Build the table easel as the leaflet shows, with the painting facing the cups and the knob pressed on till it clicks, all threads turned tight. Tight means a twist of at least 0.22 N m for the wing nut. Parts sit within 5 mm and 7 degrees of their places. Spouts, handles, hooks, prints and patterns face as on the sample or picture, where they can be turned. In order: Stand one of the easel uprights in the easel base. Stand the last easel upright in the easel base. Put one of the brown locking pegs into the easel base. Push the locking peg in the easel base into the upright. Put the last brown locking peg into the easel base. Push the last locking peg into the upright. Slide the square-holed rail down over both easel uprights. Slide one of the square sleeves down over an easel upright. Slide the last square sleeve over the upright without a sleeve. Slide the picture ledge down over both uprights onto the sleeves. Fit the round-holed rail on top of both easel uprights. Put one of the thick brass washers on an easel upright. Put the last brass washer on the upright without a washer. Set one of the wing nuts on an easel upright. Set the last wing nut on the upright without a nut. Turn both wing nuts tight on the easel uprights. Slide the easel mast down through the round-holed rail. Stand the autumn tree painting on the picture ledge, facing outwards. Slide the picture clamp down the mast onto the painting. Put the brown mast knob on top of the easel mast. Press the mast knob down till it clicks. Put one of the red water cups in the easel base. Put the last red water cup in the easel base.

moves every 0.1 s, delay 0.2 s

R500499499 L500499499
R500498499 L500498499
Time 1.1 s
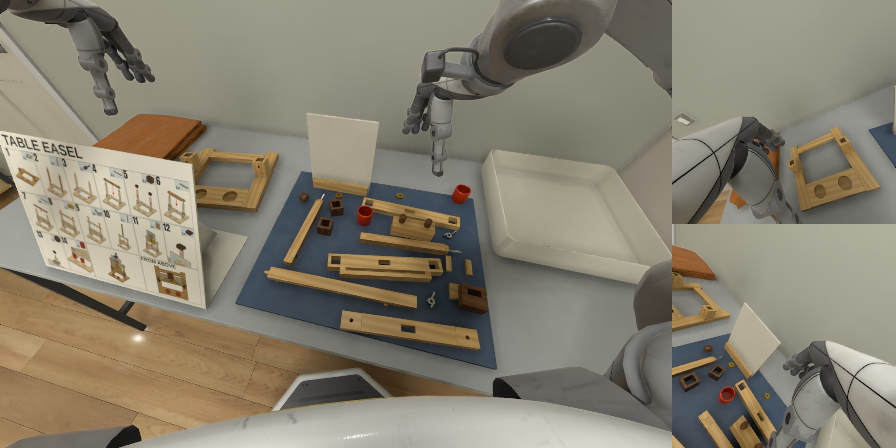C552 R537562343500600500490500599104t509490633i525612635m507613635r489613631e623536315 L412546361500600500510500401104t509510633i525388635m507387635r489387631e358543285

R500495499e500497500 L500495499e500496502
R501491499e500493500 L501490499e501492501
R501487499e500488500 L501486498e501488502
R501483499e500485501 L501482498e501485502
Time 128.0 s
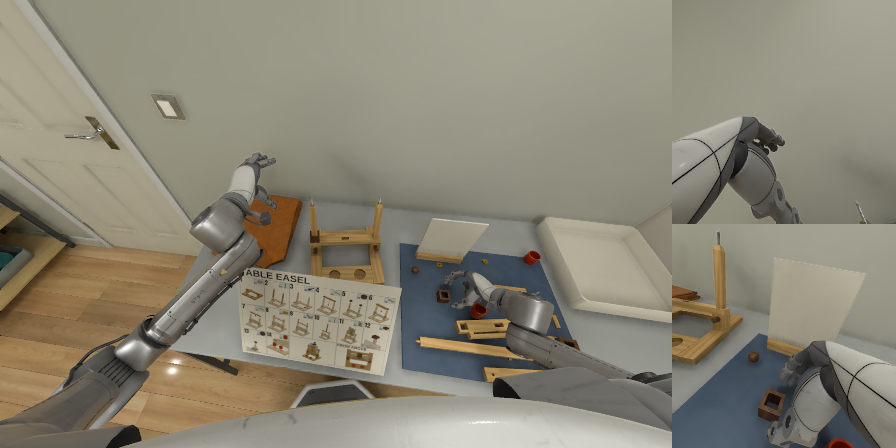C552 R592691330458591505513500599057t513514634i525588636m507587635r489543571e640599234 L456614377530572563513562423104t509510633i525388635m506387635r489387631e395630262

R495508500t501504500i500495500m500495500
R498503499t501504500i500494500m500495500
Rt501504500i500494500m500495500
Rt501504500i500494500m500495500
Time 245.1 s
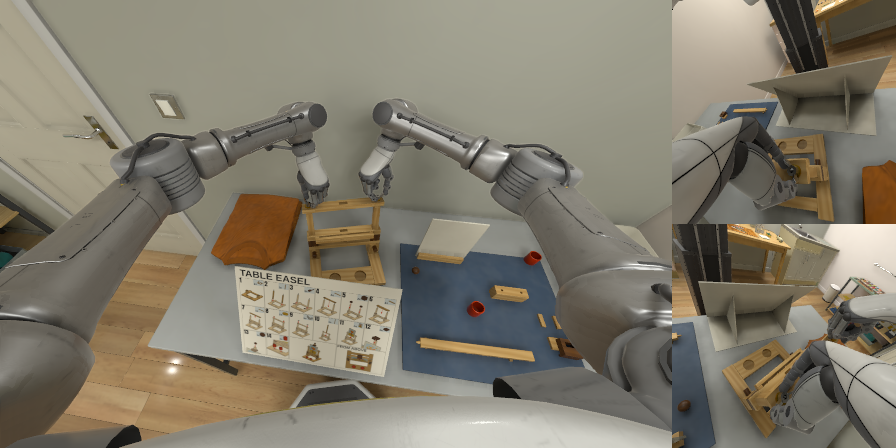C552 R534637388530595490407526473011t515531635i517570635m507547581r489543571e591575330 L479637382487598512442483579009t516467634i516431635m507453580r489457571e428566327

R502501504498560489500i499498500
R504501504498560489500
R504501503498560489500i499497500e508500496 Li500500501
R505500501499560488500i499497500 Li500501501
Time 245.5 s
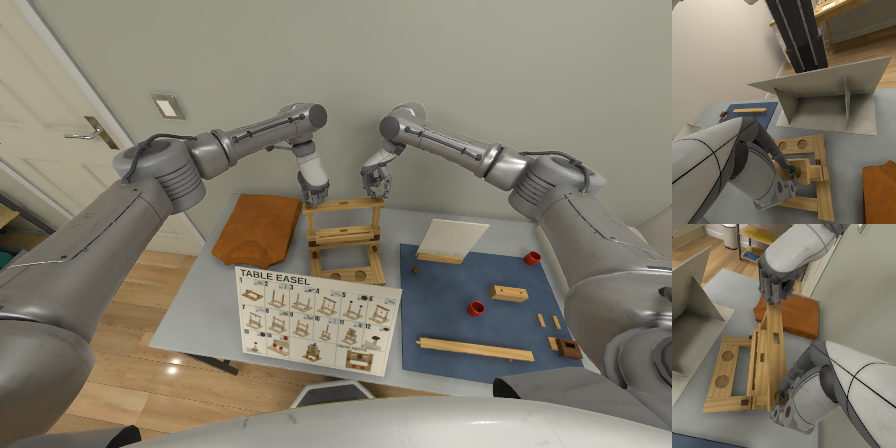C552 R533637388525590464418540542010t516532634i517571636m507547581r489543571e596576328 L479637382487598512442483579009t516467634i516431635m507453580r489457571e428566327

R505499499498560488500t500499501 Lt501497500
R505499498498560488500
R504499498498560488500
R503499497498560488500 Li500502499
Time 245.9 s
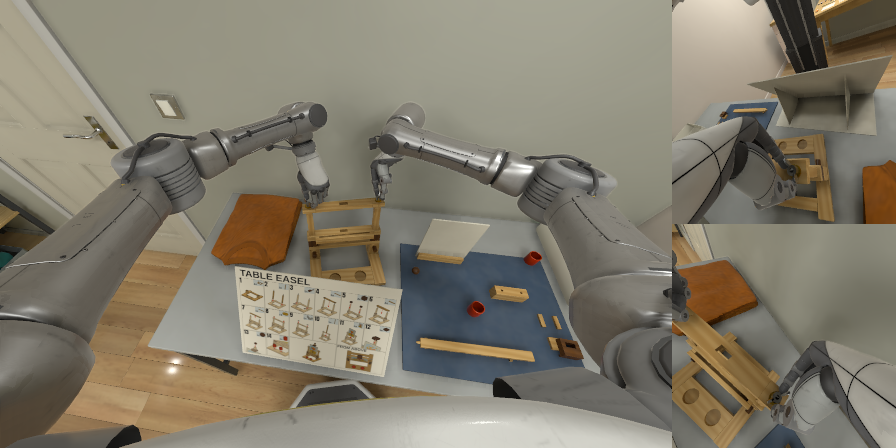C552 R534637389500586449486550585008t516533634i516568636m507547580r489543571e599576326 L479637382487598511442483579009t516467634i516430636m507453580r489457571e428566327

R502499496498560489500i499500499
R501499495498552490500t500501499e480506507 Lt500498499
R499499496498530494500e485502506
R497499499499510497500i499502500e490498505 Lt500499499
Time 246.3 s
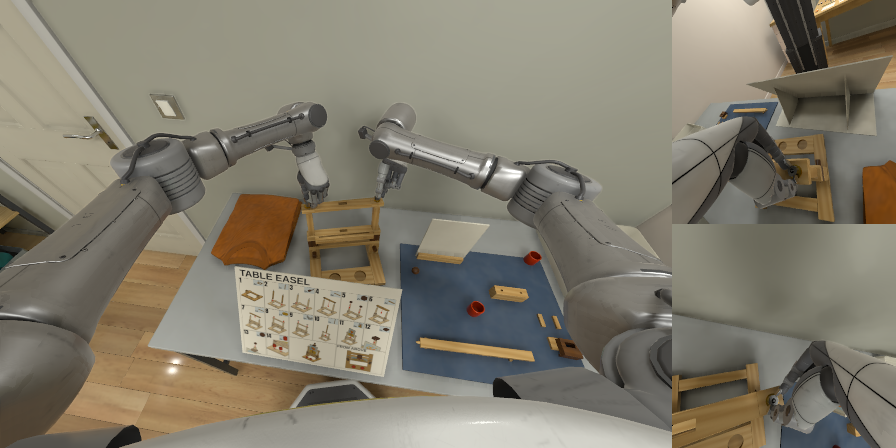C552 R535637388469587462570548553009t515532635i517567635m507547580r489543571e594580327 L479637382487598511442483579007t516466635i516432635m507453580r489457571e428566327

hold
Ri500502501 Li500499500
R498499499
Rt501503500 Lt500499500
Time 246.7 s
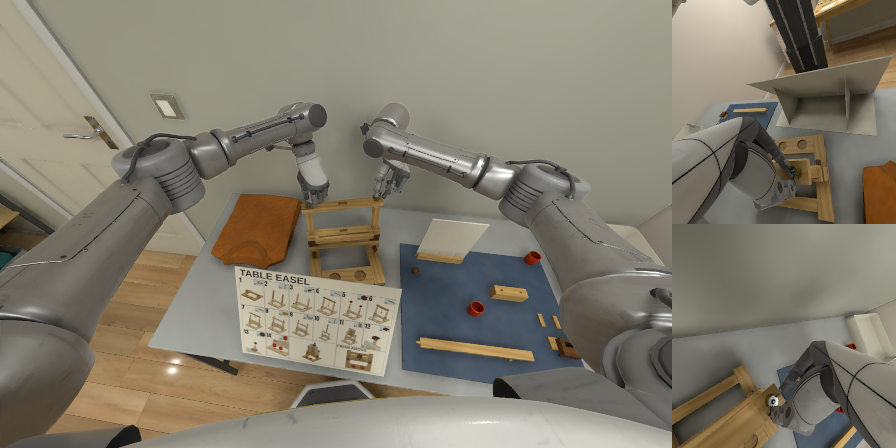C552 R535637388466588467580545540010t515531634i516568635m507547581r489543571e592580328 L479637382487598511442483579008t516466634i516432635m507453580r489457571e428566327

R498498499t500500499i500503500 L498497498
R499494500t499496500i499506500 L498493498t500499500
R499488501t499491500i500509500e497488506 L498488499500499499500t500500499
R497480502500499500500t498487500i500511500e498479508 L498482500500495500500t500501500
R492477502501494501500t498487500i500511500e497480508 L499480501499487502500
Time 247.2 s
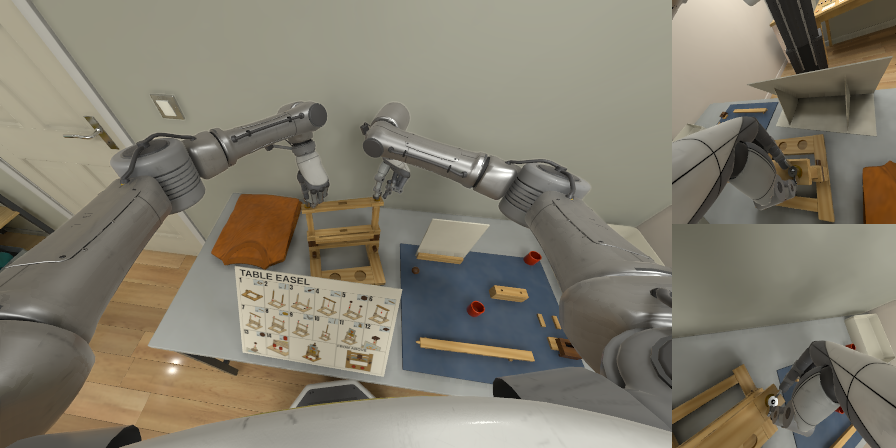C552 R536636389467588467580545540015t515529634i516573636m507547581r489543571e593578328 L479635382487598511442483579008t516466634i517431635m507453580r489457571e427565327

R483481500505483503500t498489500i499511500 L499486501497473504500
R474488498509472505500i500508500 L499494501496460505500e489497499
R468496496513465510500 L499498501495453505500e483498497
R467503495516463515500e514519487 L499499501496450505500
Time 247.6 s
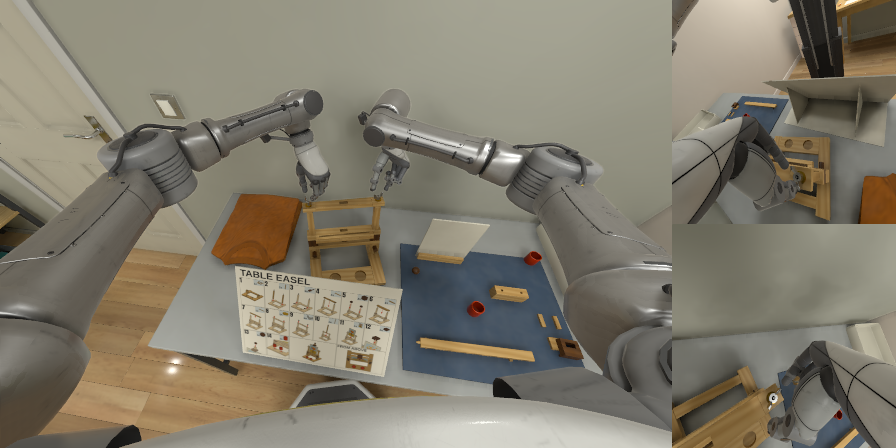C552 R532629390469589466574545550034t513515634i516585636m507547580r489543571e593572330 L479629383482598506427483566009t516467634i517431635m507453580r489457571e425563327

R472509493519464521500 L499500500496449506500
R477514492520467525500 L499500500496449506500
R481516492521472526500 L498499500497449506500e477493494
R486516493519479523500 L497500500498449506500
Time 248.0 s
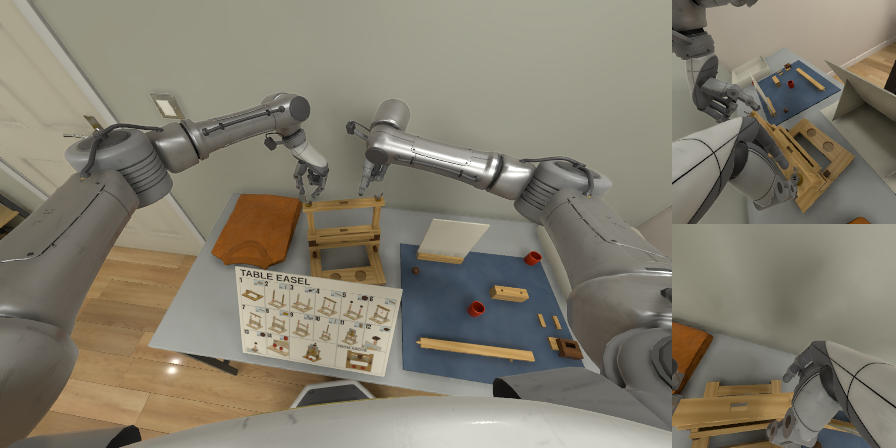C552 R519631388466590471522538590040t512512634i517589636m507547580r489543571e603581322 L479629383477595481403476495009t516467634i517431635m507453580r489457571e413561325

R492513495512488515500 L497500500498449506500
R496510496505495507500 L496500499498449506500
R498505498502499503500 L495500499499449507500
L496500498499449507500
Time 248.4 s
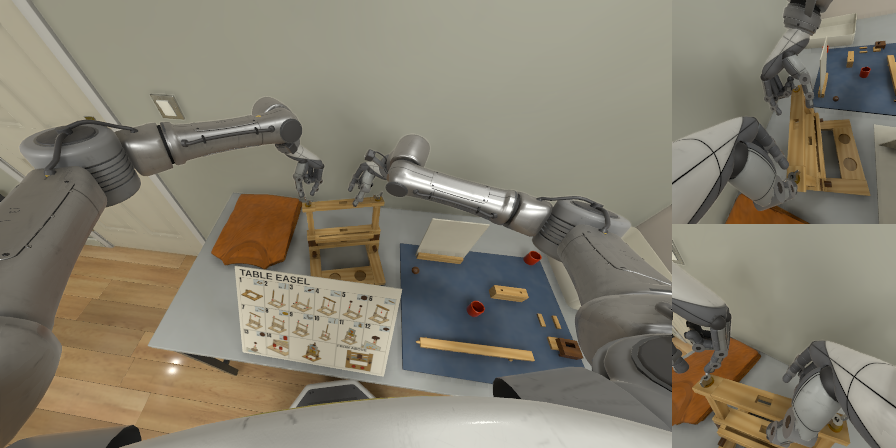C552 R513636387451585478490519598040t512512634i517589636m507547580r489543571e608590314 L478629383487593465428467439009t516467634i517431635m507453580r489457571e406558323

L497499498499449508500e506493503
L498499498498449508500
L498499497498449509500
L497500497498449510500
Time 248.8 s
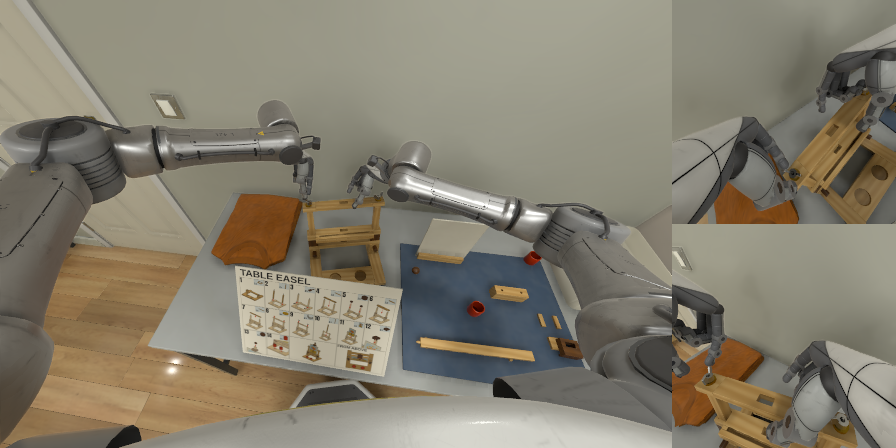C552 R513637387449584479488517598040t512512634i517589636m507547580r489543571e609591313 L478629383506592460491461408009t516467634i517431635m507453580r489457571e404554323

L498499497498450510500e530499510
L498499496497450511500
L498499495497450511500
R499500498 L499499495497453510500
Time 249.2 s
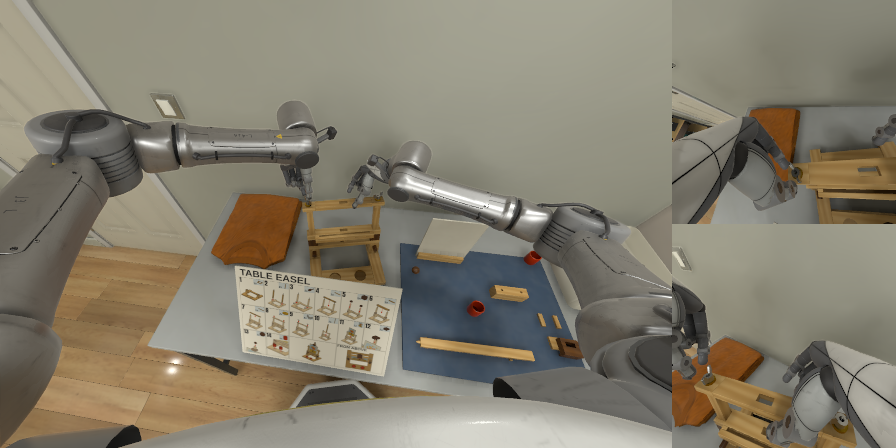C552 R512638387449584479488517598040t512512634i517589636m507547580r489543571e609592313 L477630383523593470566463435009t516467634i517431635m507453580r489457571e415554326

L500499496497462509500e531502505
L499499497497474506500
L499499498498487503500
L499499497
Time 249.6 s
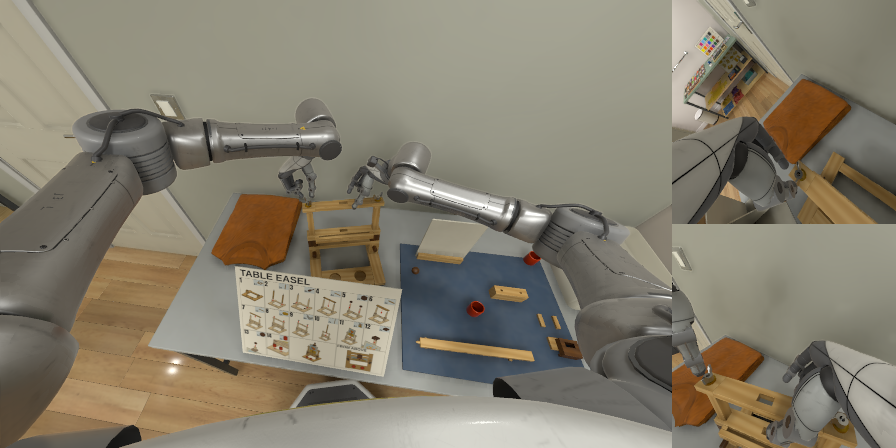C552 R512638387449584479488517598040t512512634i517589636m507547580r489543571e609592313 L477630382525595482595472488009t516467634i517431635m507453580r489457571e425555328

hold
L499499498
hold
hold
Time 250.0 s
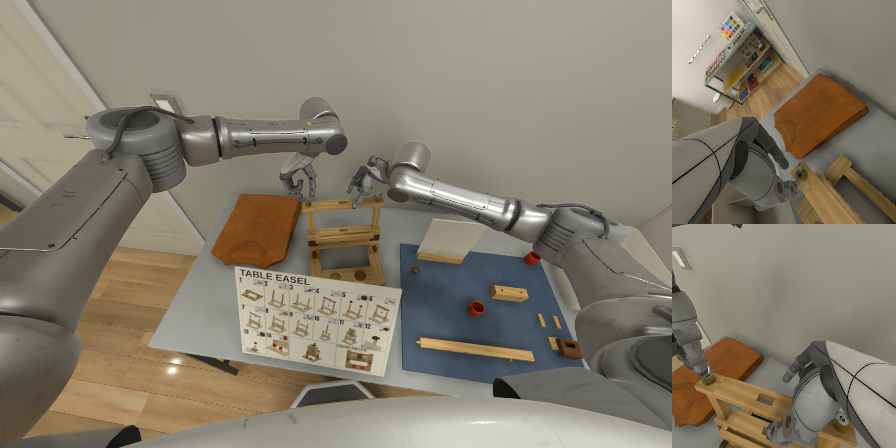C552 R512638387449584479489517598040t512512634i517589636m507547580r489543571e609592313 L477630382525595482596474495009t516467634i517431635m507453580r489457571e426555329

R500500499 L500500499
L500500500
hold
hold
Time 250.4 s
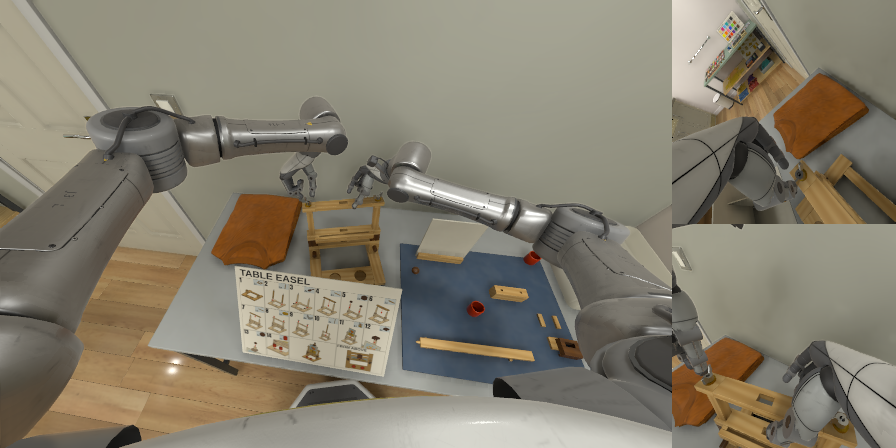C552 R512638387449584479488517598040t512512634i517589636m507547580r489543571e609592313 L477630382525595482596474494009t516467634i517431635m507453580r489457571e426555329

R500503499500501500500t500503500 L500503500
R501507499t501506500i500497500 L500507502500501500500
R501510498t501509500i499494500 L500511501
R500510497t502509500i500491500 L500513498
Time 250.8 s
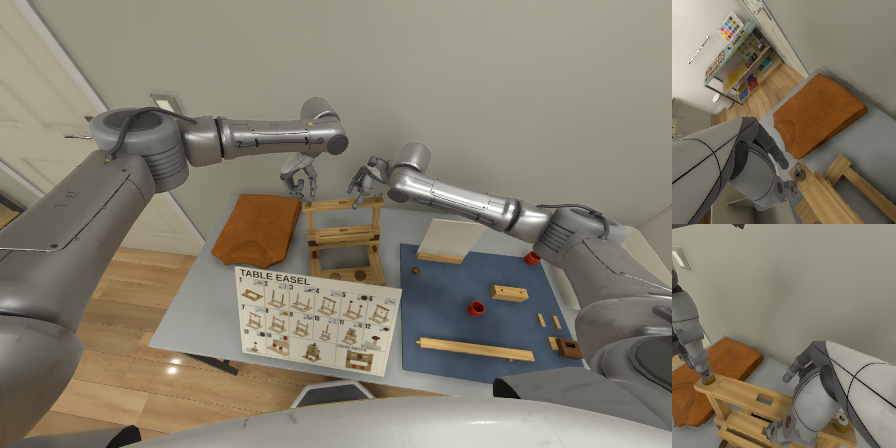C552 R513639387449583480489517598038t513514634i517589636m507547580r489543571e609593312 L477631383525595482596474494009t516467634i517431635m507453580r489457571e428556329

R499508497t501508500i500490500 L499513496
R498505497t501507500 L499511496501503499500
R499503498t500501500i500493500 L499506498502521496500
Rt500500499i500495499 L500502499503540493500e476496496
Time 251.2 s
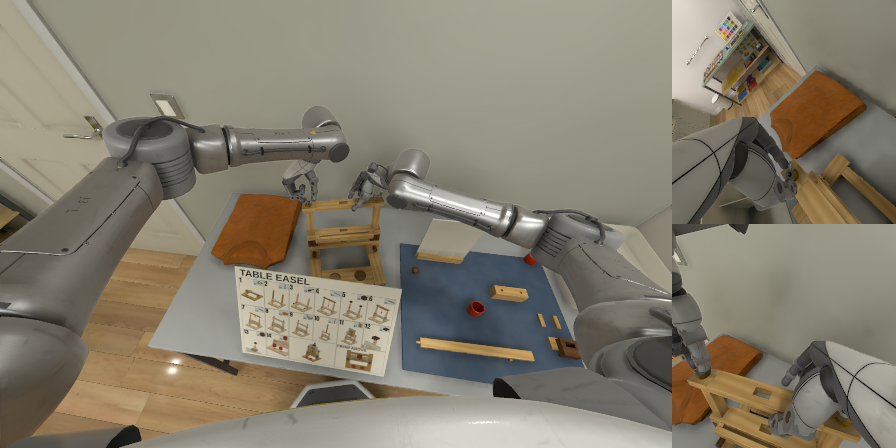C552 R513643386449583480489517598023t514524634i517579636m507547580r489543571e608595311 L478637383525595482596474493009t516467634i517431635m507453580r489457571e428559328

R499499498t500511497i501486496m500500498r500500498 L499500500504549492500
R498498497t502524493i503476492m500500496r500500497 L500499499504551491500
R499498496t503533489i505470488r500500497 L500499499505552490500e467498492
R500498495t503531489m500500497r500500497 L500499498505552490500
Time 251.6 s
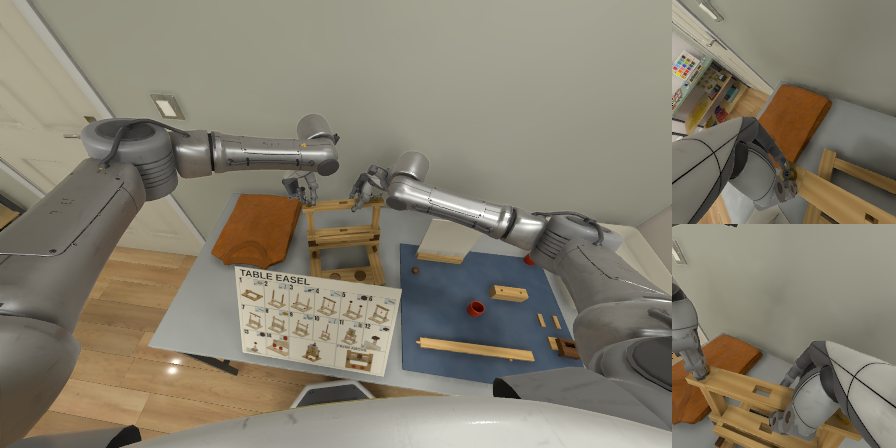C552 R513644386449583480489517598017t515526633i517572635m507547579r489543570e608595311 L478638383520594472575467443009t516467634i516431635m507453580r489457571e417558326

R499497494t503532489i502468487m500500497r500500497 L501499498505552490500
R499497494t503532488m500500497r500500497 L501499498504552490500t500499500e475501490
R500498495t504532488m500500497r500500497 L500498497504552490500
R500499496t504530490i504472489m500500497r500501497 L500498498505552490500i500501500
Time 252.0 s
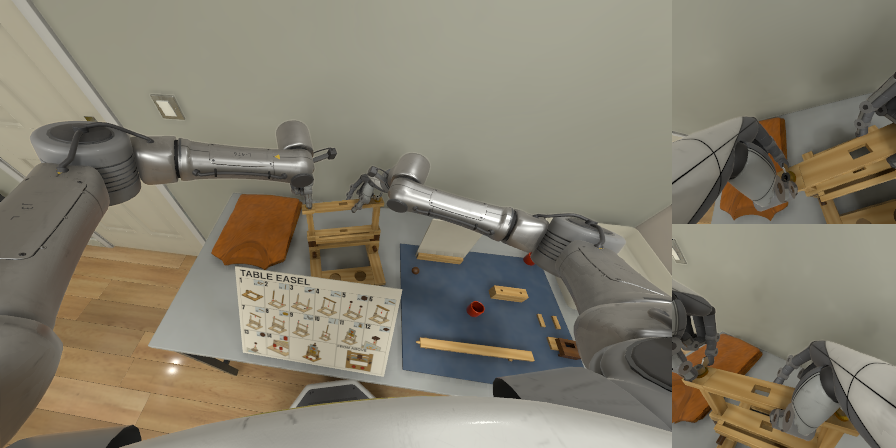C552 R513644385449584480490518598015t515528633i526571635m507547575r489544567e609596310 L478638382511594467519465408010t515468634i516431635m507453580r489457571e407558323

R500499497t503523493i504477492m500500497r500501497 L499498498505551490500
Rt503516496i503483495m500500497r500501497 L499498498504551491500
Rt502512497i502488497m500500497r500501498 L500498498504551491500t500499500i500504499
Rt502509498i501492498m500501498 L501498497504552490500i501506499
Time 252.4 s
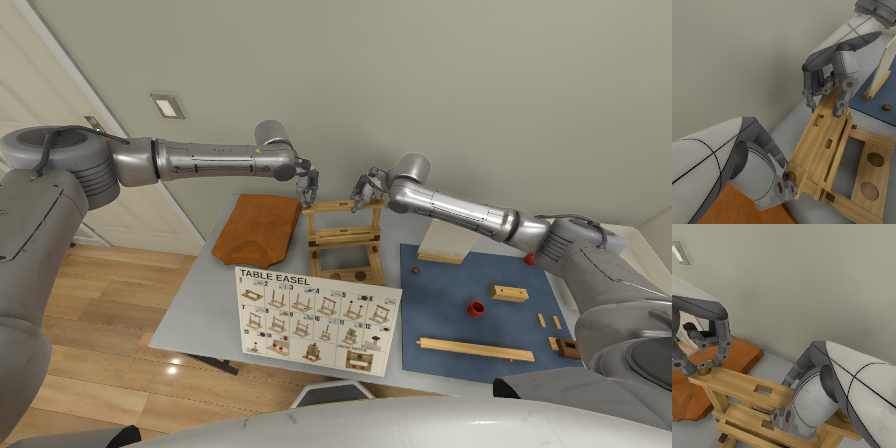C552 R513643384449583480489517598016t515527634i516571635m507547571r489545562e610596309 L478638382496595470439474425011t516468634i516428636m507453580r489457571e401558321

Rt502509498m500501498r500502499 L502498495504552490500i501507499
Rt502515497i501488497m500501499 L502498495503553490500i501507499
Rt503523494i503480494m500501500 L501498495503553491500e545513512
Rt504528491i504475491 L500498496503552491500i500499500e552507512
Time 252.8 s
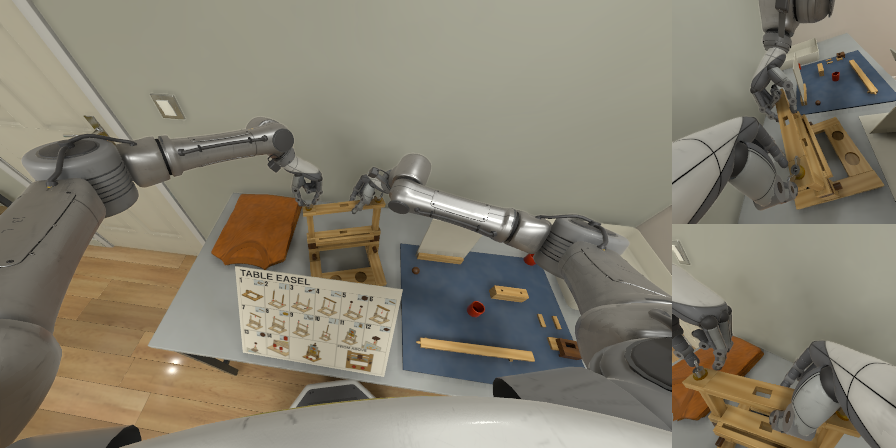C552 R513644383449583480489517598018t515526634i517571635m507548568r489546561e610595309 L478638382490598480404486477011t515469635i516430636m507453580r489457571e405563321

Rt503525492i504476491 L500498497504552492500t500498500e559503512
Rt503525493i503476492 L499499497504551492500t500499500i500498500
Rt503523494i503477493 L498499496504551493500t500501500i500498500
Rt503523494i503479493 L497498495503549493500t500501500i500499500
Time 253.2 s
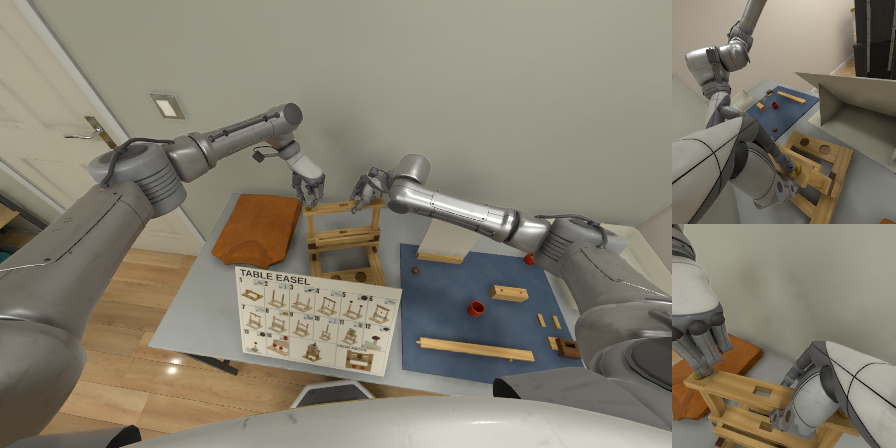C552 R513644383449583480489517598017t515527634i517571635m507549568r489547560e610596309 L478638382494600493413498550008t516467634i517432635m507453580r489457571e423567326

Rt503519495i503482495 L497498495503539495500
Rt502514497i502487497m500500499 L497498494502528497500i500502500e549500495
Rt501510498i501490498 L495498494503522498500e529508496
Rt501507499i500493498 L495499493502520498500i501505499
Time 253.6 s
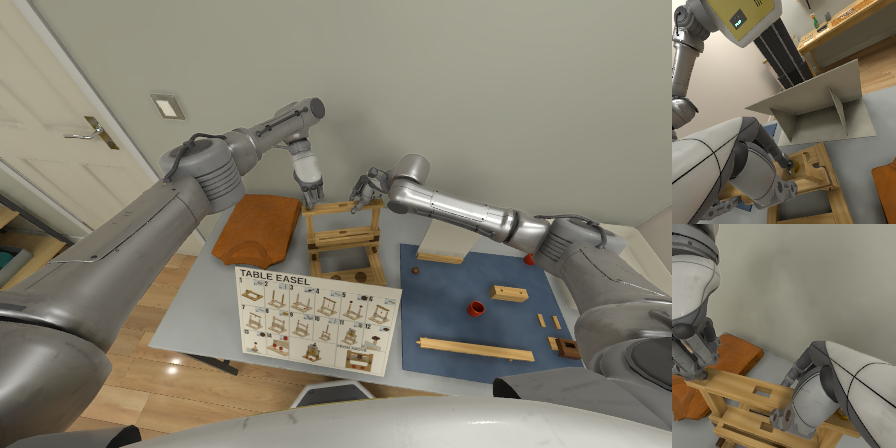C552 R513644383449583480489517598017t515527634i517572635m507549568r489547560e609596309 L478638382504600500467501594011t516467634i516428636m507453580r489457571e451566327

Rt501505499i500494498m500500501r500499501 L495499494503520498500i501505499
Rt501504499i501495499m500499503r500499502 L496498497505523497500i501506499e490503502
R501499499t501503499i501496499m500499504r500499503 L496498497507526496500i501506499e468504504
Rt501507499i501491498r500499503 L495499496508527495500i501507498e463499505
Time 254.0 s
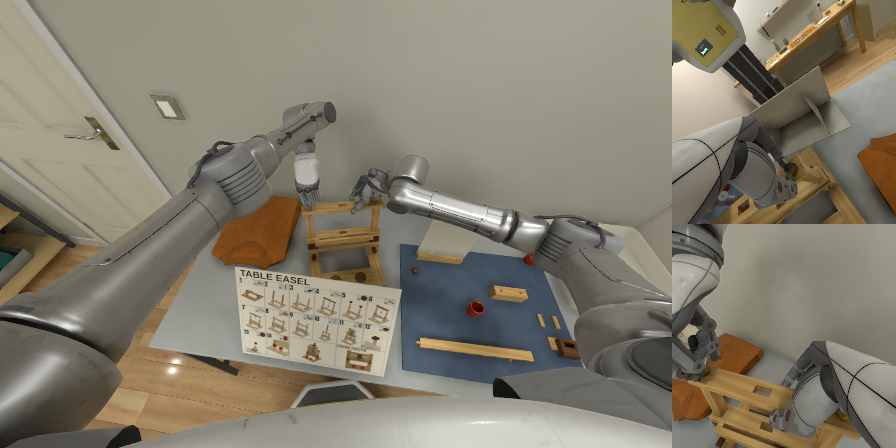C552 R513644384449583480489517598018t515527634i516573635m507549568r489546561e609596310 L478638382508600501497499600011t516468634i516429636m507453580r489457571e453569326

Rt501512497i501486496r500500501 L495499495506522495500e475493504
R499499501t502519495i503480494m500500499r500500499 L496499497503512497500e492491502
R500500502t502518495m500501498r500501498 L497499498501504499500i501505499e503494502
R500500503t502518495m500501498r500501498 L497499499
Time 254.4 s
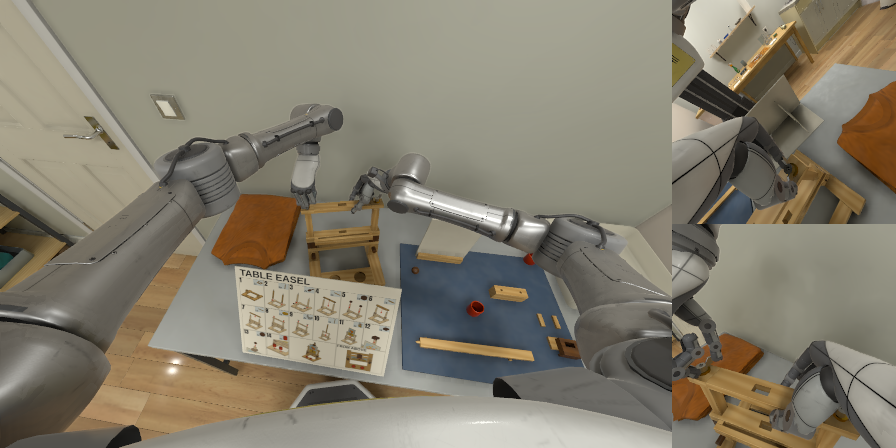C552 R513643384449583480489517598017t515527634i516572635m507548571r489545563e609595310 L478637382516599506530489595010t515469635i516431635m507453580r489457571e441567328

R500500502t501517496m500501498 L497499499
Rt501517496r500500499 Lt501498499e506496501
R500499500t502517496
Rt502517496i502483495 Lt501497499
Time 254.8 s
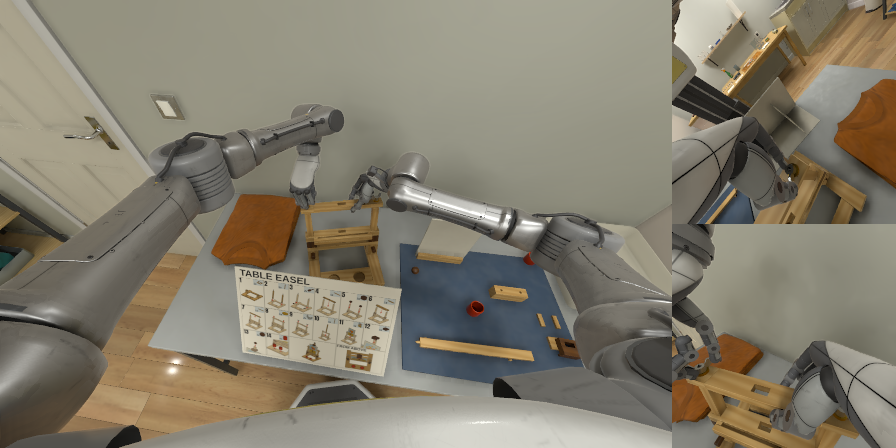C552 R513644385449583479489517598017t515527634i517572635m507549568r489547561e608595310 L478638382516599506532489594011t515469635i516432635m507453580r489457571e441566328

Rt501516496i501484495 Lt501496499
Rt501515497i501485496 L497499498500497501500t500497499i500502499
Rt501514497 L498497498498490502500
Rt501514497i502486496 L499496498497485502500i500502500
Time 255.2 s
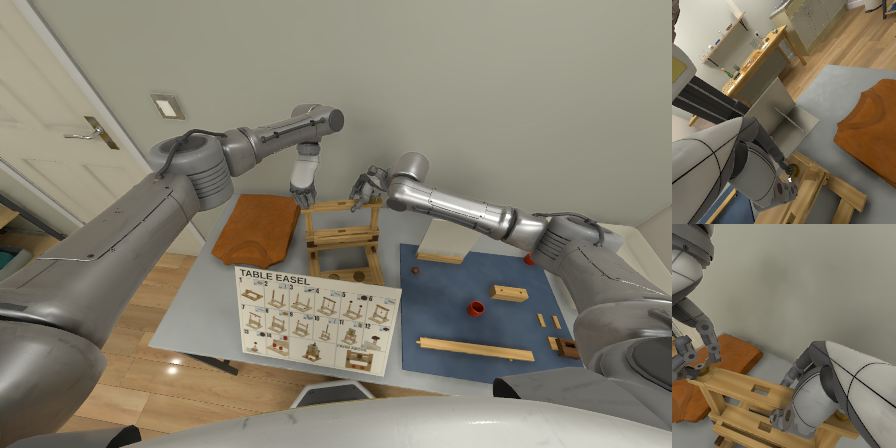C552 R513644385449583479489517598017t515527634i517572635m507549568r489546561e608595310 L478638382516599506532489594011t515469634i516432635m507453580r489457571e441565328

Rt501512497i502488497 L499495498496484503500i500502500
Rt501511497i502489497 L499495498496484503500t501496500
Rt500510498i501490498 L500493499497484503500i501502499
Rt500511498i501488497 L500493497498485503500e539501495
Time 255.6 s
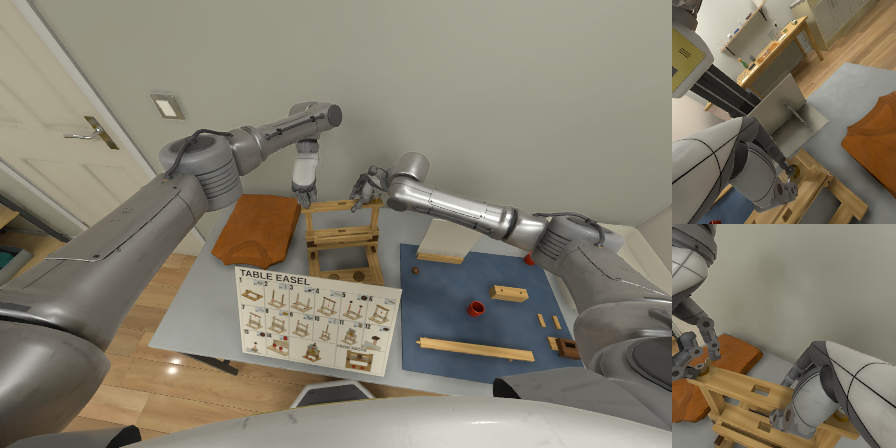C552 R513644385449583479489517598018t515527634i517572635m507549568r489546561e609595310 L478637383511599503512495599012t515470634i516431636m507453580r489457571e450565327

Rt501514497i502485496 L499496494498490502500i500502499e528502493
Rt501514497i502486496 L497500492t500501500i499499501e513502496
Rt501513497i502488497 Li499498501e503501498
Rt500512497i501489497 Le497501499
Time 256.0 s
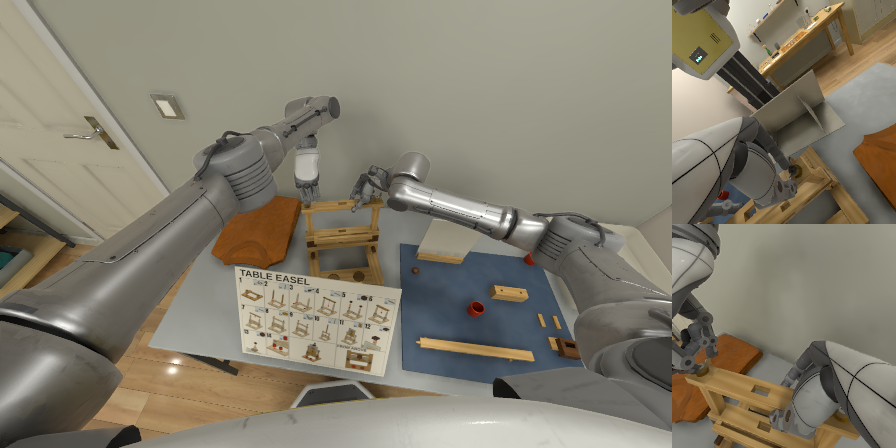C552 R513643385449583480489517598018t515526634i516571635m507549568r489546561e609595310 L478635383508600501495499600008t516467634i517433635m507453580r489457571e461564326

Rt500512497 Li500499500e496503499
Rt500511497 L498498494e496502499
Rt501512498
Rt500513498i502488497
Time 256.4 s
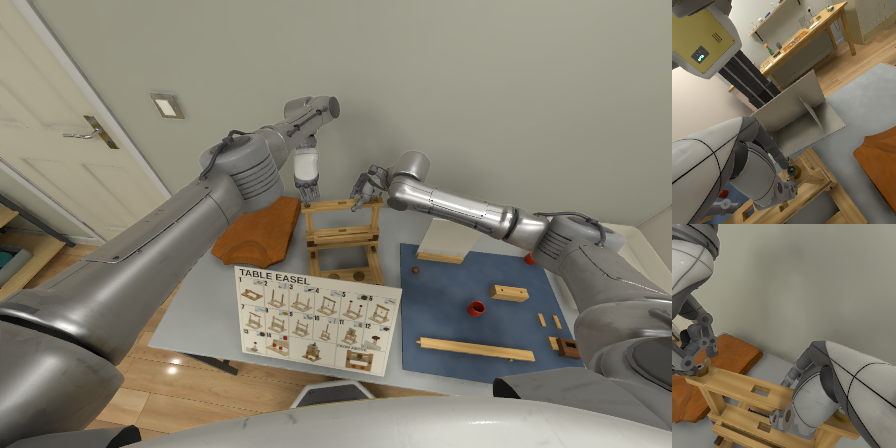C552 R513643385449583480489517598018t515526634i516571635m507549568r489546561e609595310 L478635383508600501495499600010t515468634i516431636m507453580r489457571e463564325

Rt500515497i502486496
Rt500514497i502487497 Lt500501500
Rt500512497i501489497
Rt500511498i501490498 L499498496501497501500e474509504
Rt500509498i501491498 L499497495502492502500
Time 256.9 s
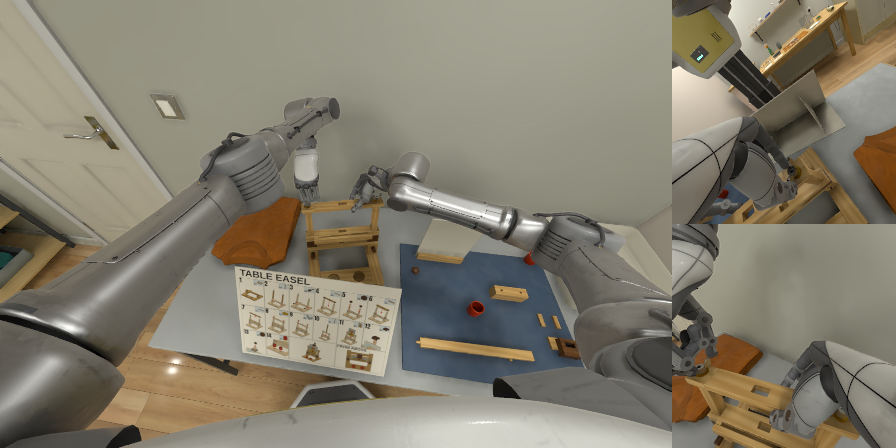C552 R513644385449583480489517598018t515526634i516571635m507549568r489546561e609595310 L478635383508600501495499600011t515469634i517431636m507453580r489457571e463564325

Rt499508498i501492498 L496496493503488502500
Rt499507498i501493498 L496495493503487502500e464506502
Rt499506499i501494499m500499501r500500501 L499495495503487502500e478499501
Rt499509498i501491498 L501495496503487502500e484495502
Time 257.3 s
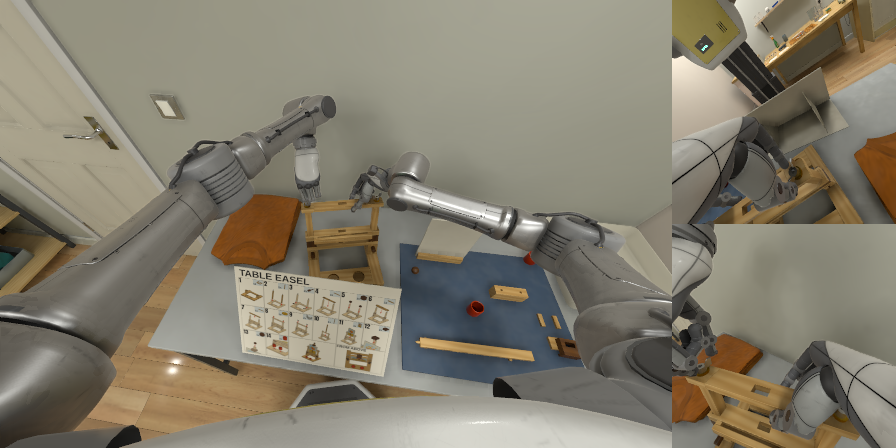C552 R513644385449583480489517598018t515526634i516572635m507549568r489546561e609595310 L478635383504600505485496599011t515469634i517431636m507453580r489457571e445570327

Rt500514497i502486496 L501496497502487502500e486494500
Rt500517496i502484495 L500496497502487502500e488497500
Rt500516497m500501499r500500499 L499496497503484503500e486501500
Rt500516496 L499492498504470508500e479500498
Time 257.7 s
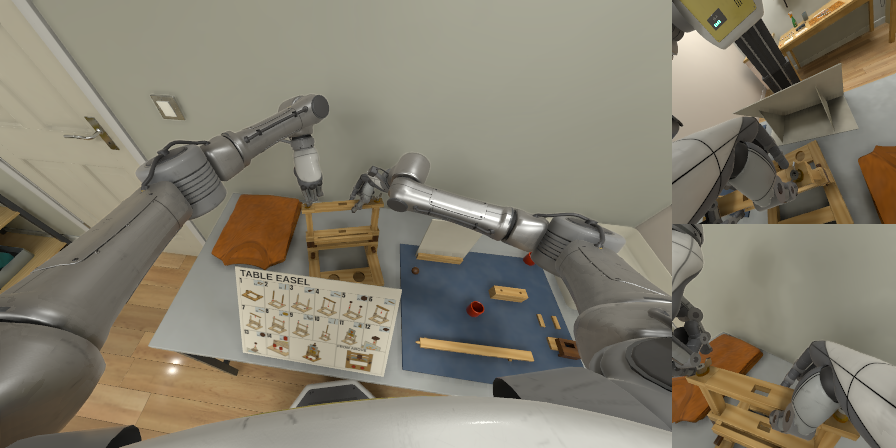C552 R513644385449583480489517598017t515526634i516571635m507548569r489546562e609595310 L478633382498600509465491593011t515469634i517431636m507453580r489457571e433569327

Rt500517496 L500490499504456512500e476499497
Rt500515496i503486496 L500492499500449512500e481503496
Rt499514497 L499496499497447510500e485507496
Rt499514497i502487497 L498498500496447508500
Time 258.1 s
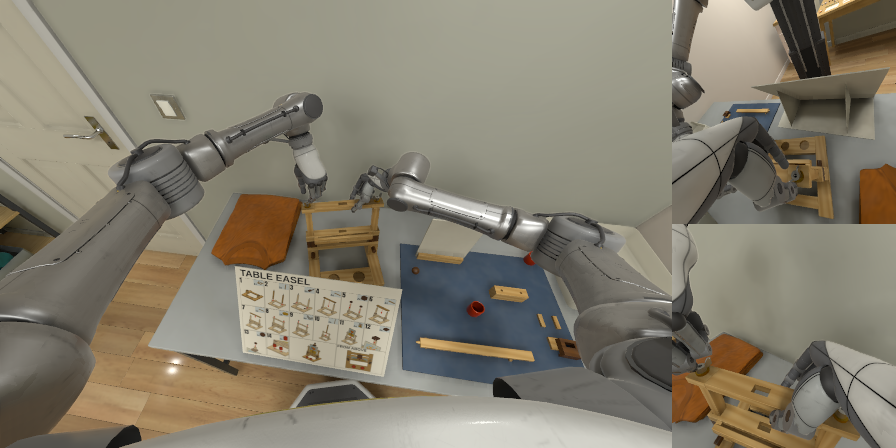C552 R513644385449583479489517598017t515526634i516571635m507549568r489546561e609595310 L478631382482598510433481572011t515469634i517431636m507453580r489457571e425569326

Rt499514497 L498499501496447507500
Rt499514497 L497499501497446505500
Rt499513497 L496499501498446503500
Rt499511498i502489497 L496500501499446502500
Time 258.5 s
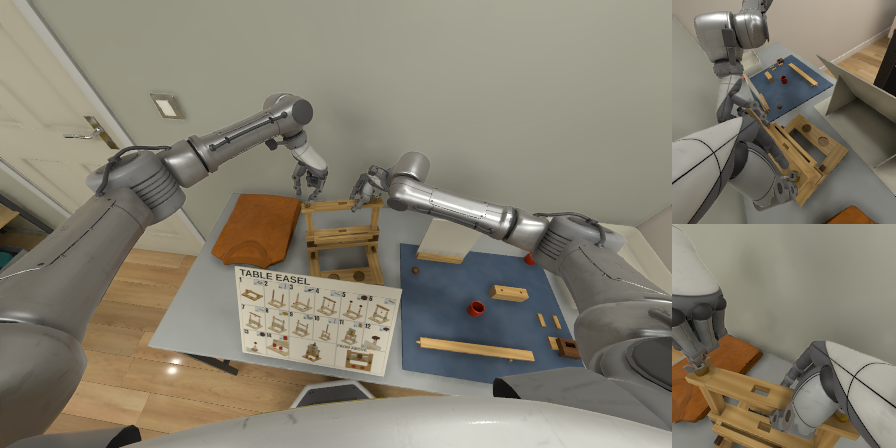C552 R513643385449583480489517598018t515526634i517571635m507549568r489546561e609595310 L477629382471594482405470498011t515469634i517431636m507453580r489457571e414571323

Rt499510498i502490498 L496500501500446502500
Rt499509498i501491498 L496500499501446503500
Rt499509498i501492498 L496499498502446505500
Rt499508498 L497499498503446507500
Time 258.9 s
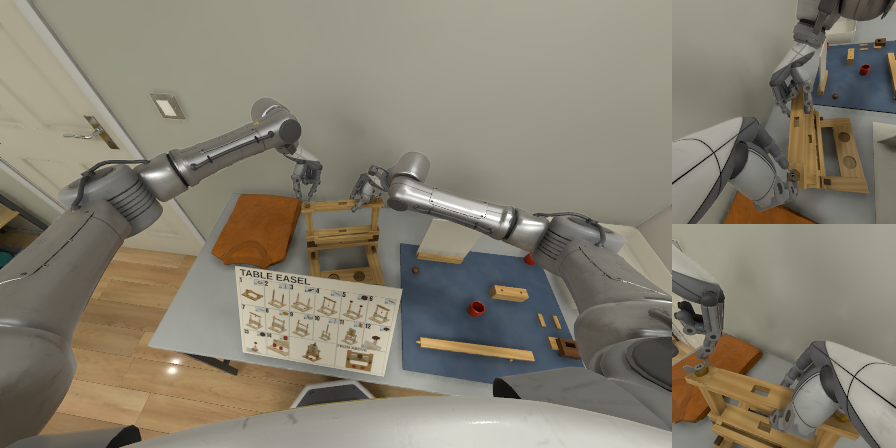C552 R513643385449583480489517598018t515526634i517571635m507549568r489546561e609595310 L477629382486593465429466439011t515469634i517431636m507453580r489457571e406574319

Rt499508498i501493498m500500501 L498500498503446508500e507507500
Rt499508498r500500501 L499500498500446509500e517501506
Rt499512498i501489497 L499499498498452508500e523496511
Rt500516496i502484495 L500499499498471506500
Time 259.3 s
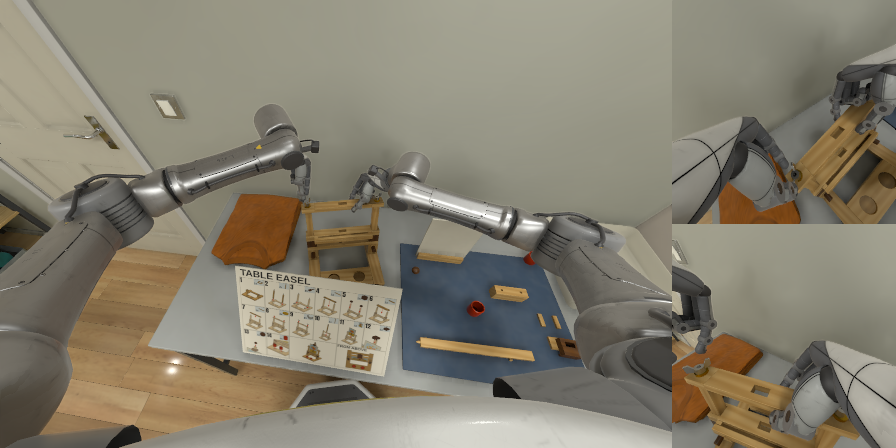C552 R513644385449583480489517598018t515526634i517572635m507549568r489546561e609595310 L476630382509594466506466406011t515469634i517431636m507453580r489457571e405578317

Rt500520495i503481494r500500499 L499499498499489503500
Rt500519495m500500499 L499499498
Rt499518496i502482495
Rt500518495
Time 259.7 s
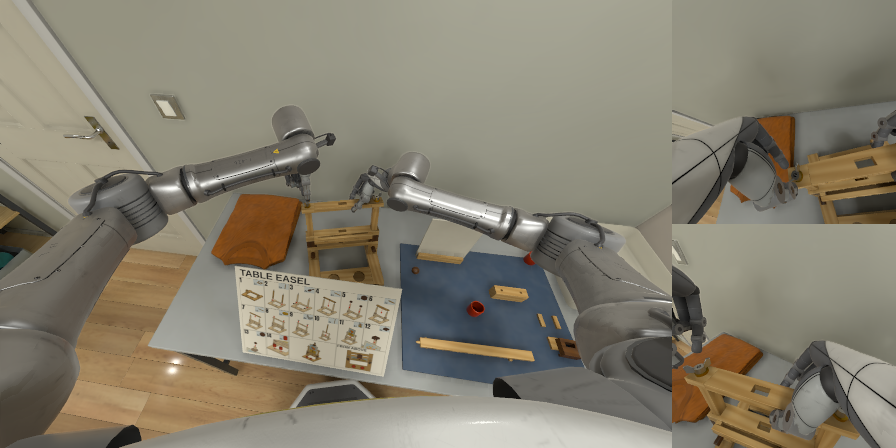C552 R513644385449583480489517598017t515527634i517571635m507549569r489546561e609595310 L476630382515594469541466416011t515469634i517431636m507453580r489457571e408578319

Rt500518496
Rt499517496i502483495
Rt499514497i502487496
Rt499511498i502489497 L499502500
